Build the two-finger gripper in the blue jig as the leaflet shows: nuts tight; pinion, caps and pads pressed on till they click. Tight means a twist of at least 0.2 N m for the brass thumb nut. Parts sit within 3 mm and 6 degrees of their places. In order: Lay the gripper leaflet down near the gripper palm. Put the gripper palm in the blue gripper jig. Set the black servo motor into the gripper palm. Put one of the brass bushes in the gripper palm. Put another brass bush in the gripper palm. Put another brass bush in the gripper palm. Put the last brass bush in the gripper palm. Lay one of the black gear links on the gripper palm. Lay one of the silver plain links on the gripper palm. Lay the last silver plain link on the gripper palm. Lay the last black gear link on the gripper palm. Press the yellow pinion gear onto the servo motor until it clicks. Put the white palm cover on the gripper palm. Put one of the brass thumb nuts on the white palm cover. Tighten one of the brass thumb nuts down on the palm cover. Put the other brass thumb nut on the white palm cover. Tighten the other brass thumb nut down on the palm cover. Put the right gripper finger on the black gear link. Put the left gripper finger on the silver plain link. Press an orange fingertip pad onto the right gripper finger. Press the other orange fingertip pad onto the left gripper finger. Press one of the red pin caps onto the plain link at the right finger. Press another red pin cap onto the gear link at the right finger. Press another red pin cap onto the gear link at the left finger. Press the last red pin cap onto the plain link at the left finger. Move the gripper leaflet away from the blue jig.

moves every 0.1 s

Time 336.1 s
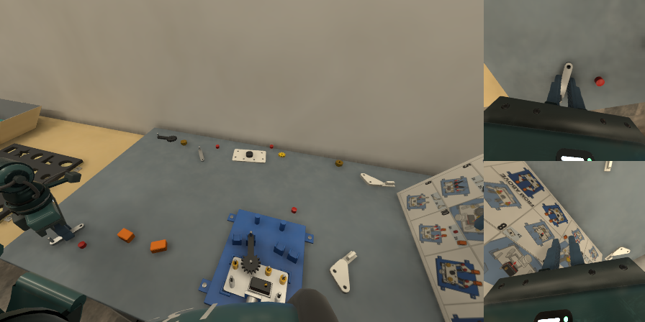C541 R614588297500600499430501572018e635543227 L387627317499600500574501432014e371547248 E517540

hold
hold
L500498500
L500490500
L500479500
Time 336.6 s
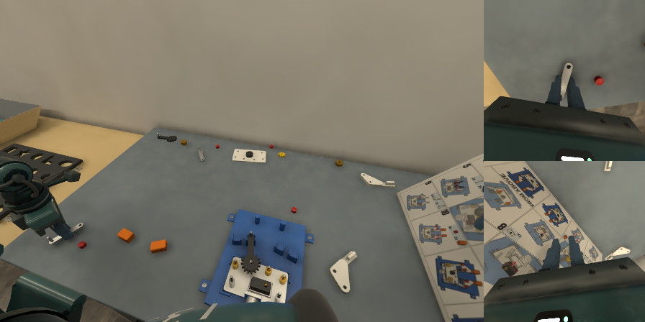C541 R615588297500600499430501572018e635543227 L387625317499600500574501432013e371547248 E517540

L501464500
L502454501500501500500e500502491
Re500497500 L511456501499506500500e499504497
L523466502499513500500
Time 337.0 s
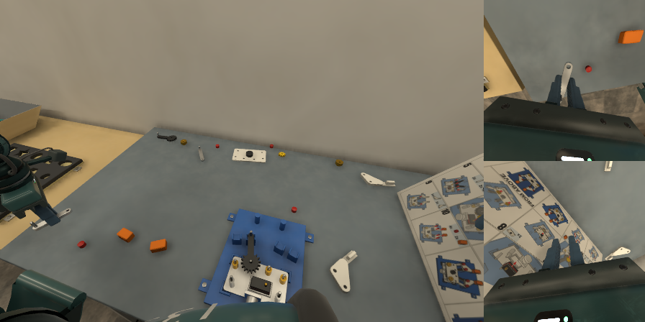C541 R614587297500600499430501572018e635543227 L389608317499600500571501430013e371547245 E517540

L538481503499522500500
L550494504500528499500
L556501504500531499500
L557502504500532500500
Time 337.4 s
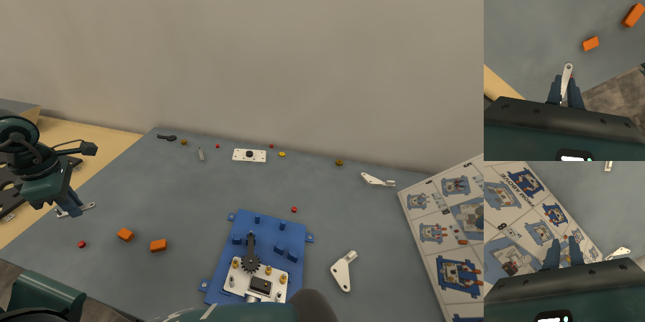C541 R614587297500600499430501572018e635542227 L408603319499600500540500408013e371546254 E517540

L557503504500532500500
L557503504500532499500
L557503504500532499500
L556503504500531499500
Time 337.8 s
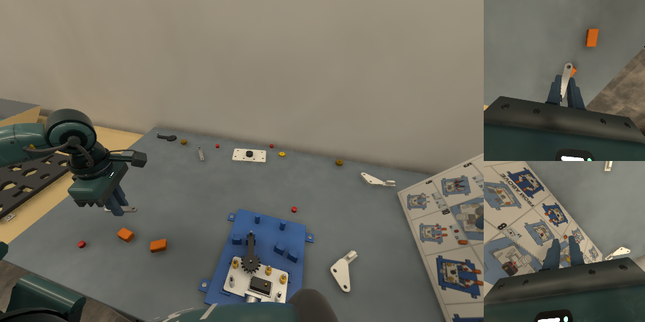C541 R614587297500600499430501572018e635542226 L433604321499600500494500400013e375545273 E517540

L557503503500532500500e523499555
L556502502500532500500e528497554
L556501498500533499500e533497551
L555501493499533499500e536499547
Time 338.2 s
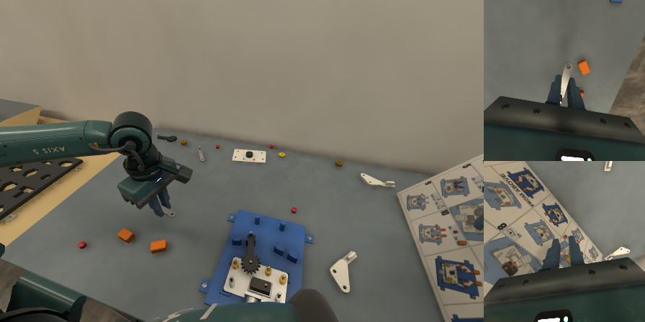C541 R614588297500600499430501572018e635542226 L457606321499600500448500415013e387545296 E517540

L554499488500533499500e541498542
L553498485500533499500e543496539
L552497482500533500500
L552497480500533500500
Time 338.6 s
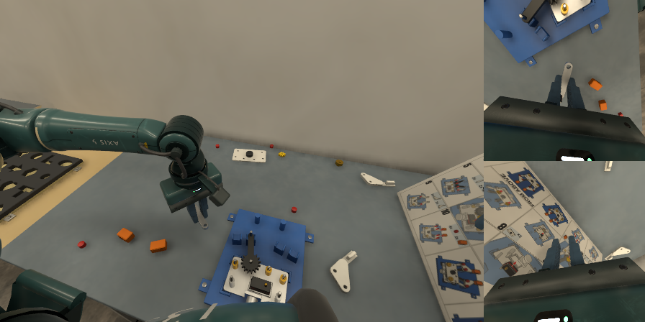C541 R614587297500600499430501572018e635542226 L480605315500600500414500450013e406544314 E517540

L552497478500534499500
L551497478499533499500
L550497478499533500500
L551497478500533499500
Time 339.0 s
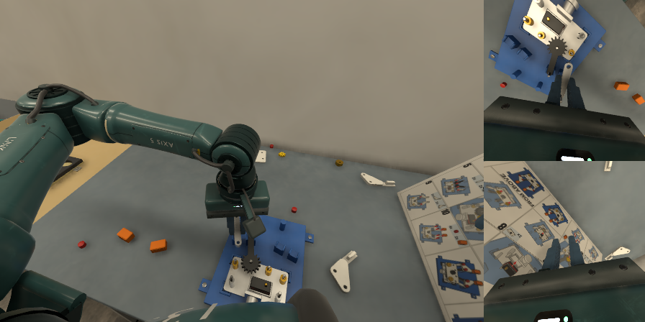C541 R615587297500600499430501572018e635542226 L502604306499600499400499498013e430544325 E517540

L552498478500533499500e561496508
L550500478500533499500
L543509481500528500500
L532519486500521499500
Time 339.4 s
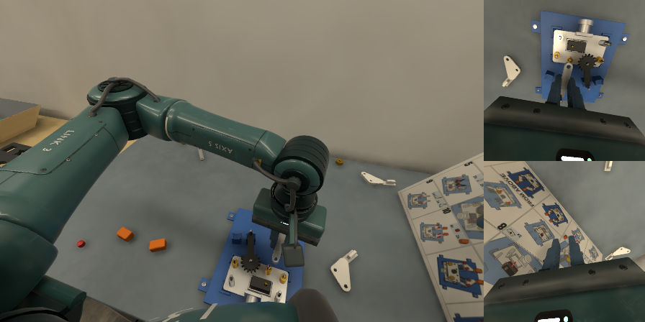C541 R614586297500600499430500572018e635542227 L523604297500600500410500543013e455543327 E517540

L518524492500512499500
L507521498
L501512500
L499504500500500500500
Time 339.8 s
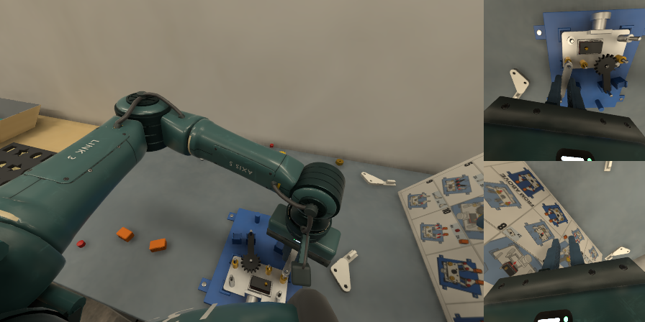C541 R614586297500600499430501572018e635542227 L528612294500600500415500553013e460547326 E517540

hold
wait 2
L500501501
L500502501
L500504501499500500500
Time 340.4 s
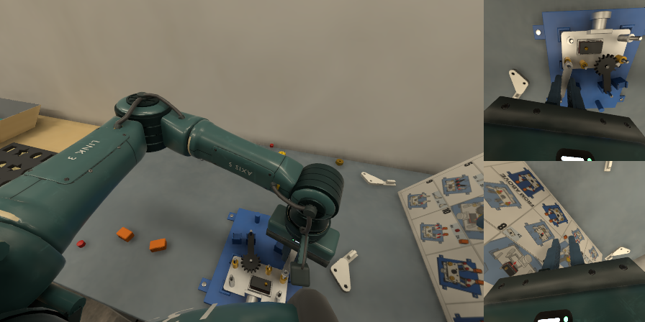C541 R614586297500600499430501572018e635542227 L528613294500600500415500553013e460548326 E517540

L500505501
L500505500
L500505500
L500505500
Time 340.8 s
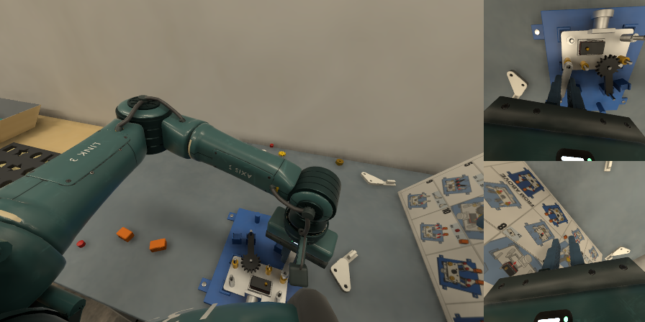C541 R614586297500600499430500572018e635542227 L528615295500600499415501553013e460549326 E517540

L500506500
L500506500
L500505500
L500504500
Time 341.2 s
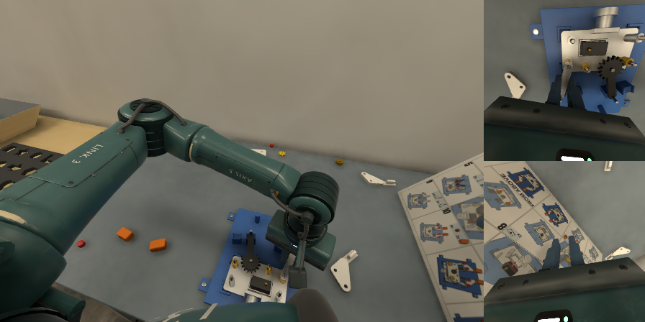C541 R614586297500600499430500572018e635542227 L528617295500600499415501553013e460550326 E517540

hold
hold
R498500493
R495500484 L499500501499500500514
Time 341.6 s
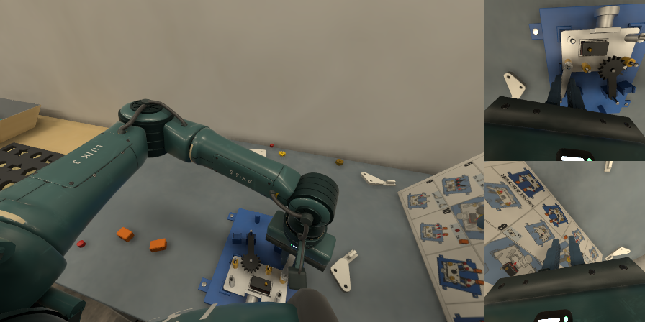C541 R614586296500600499430501572018e635542226 L528617295500600499415501553013e460551326 E517540

R492500473 L499500501499500500505
R489500466 L500498500
R488500462 L500491499
R489500463 L500481500
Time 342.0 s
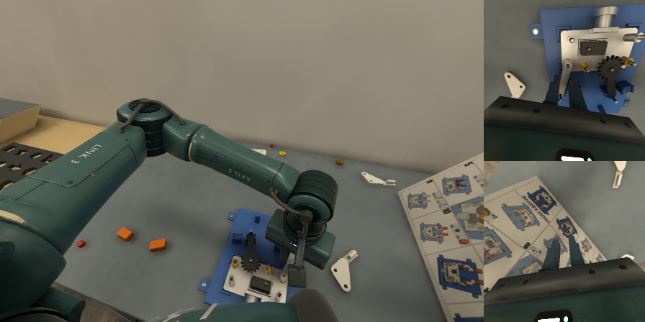C541 R610586282500600499430500572018e636543214 L528616295501600498415501553018e460550326 E517540

R491500471 L500469500
R494500480 L500461500
R497500490 L500466500
L500477500
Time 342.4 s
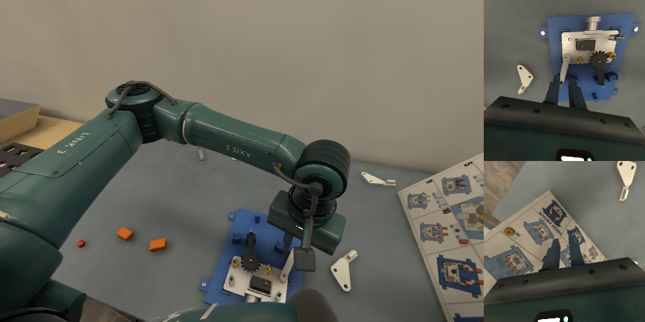C541 R607586273500600499430500572018e635544206 L528602295501600499415501553018e459543326 E517540

L500489500
hold
hold
hold
B498502495
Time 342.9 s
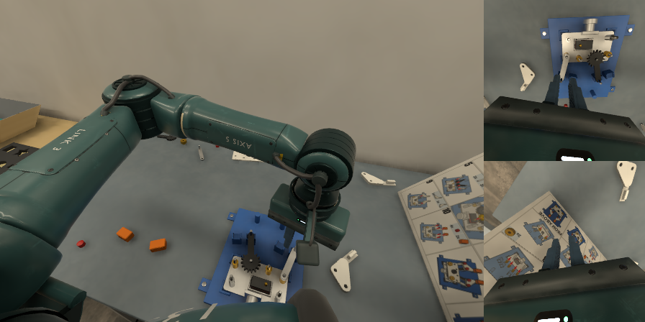C541 R607586273500600499430501572018e635544206 L528599295500600499415501553018e459541326 E517540

B495506487
B492510477
B489514468
B485518459
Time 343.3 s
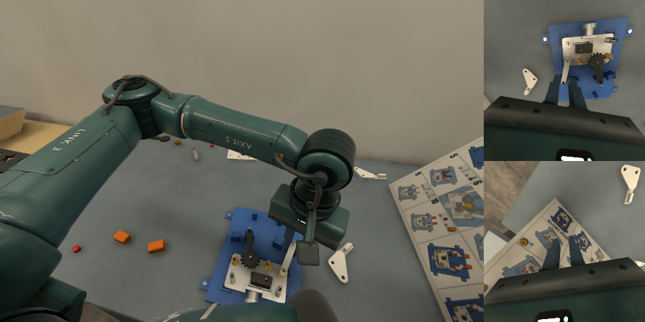C541 R607586273500600499430501572018e635543206 L528599295500600498415501553018e459541326 E517540

B482522451
L500499500 B480525443
B479528437
B477531432
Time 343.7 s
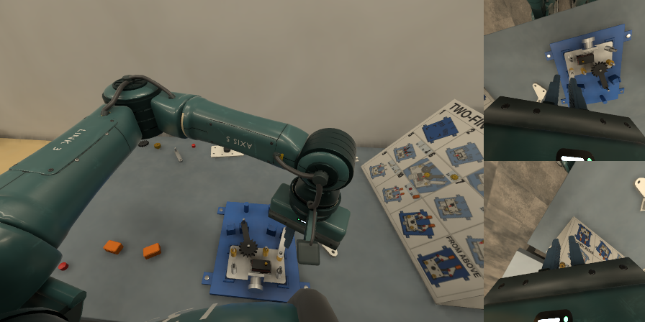C541 R607586273500600499430500572018e635544206 L528599295500600499415501553018e459541326 E517540

B475533427
B474534423
B473536419
B472538417
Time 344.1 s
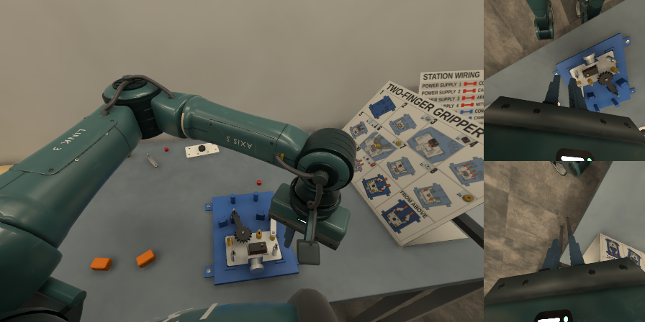C541 R607586273499600499430500572018e635544206 L528599295500600499415501553018e459541326 E517540

B472538417
B473537418
B473536419
R500500500 B474535422
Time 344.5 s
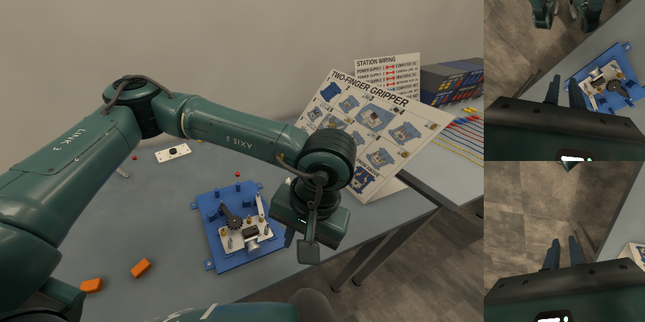C541 R607586273500600499430500572018e635544206 L528599295500600499415501553018e459541326 E517540

B475533426
B477531432
B478528436
B480525442
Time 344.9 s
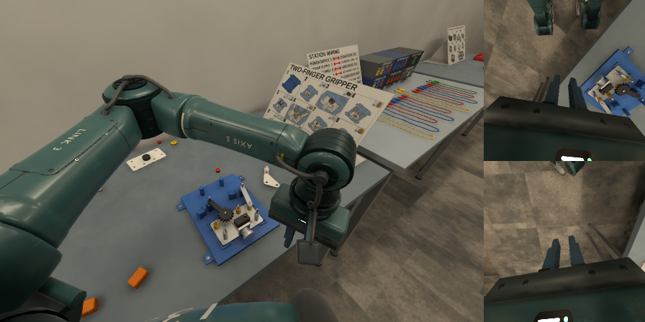C541 R607586273500600499430500572018e635544205 L528599295500600499415501553018e459541326 E517540

B483521451
B486518460
B489514469
B491510477
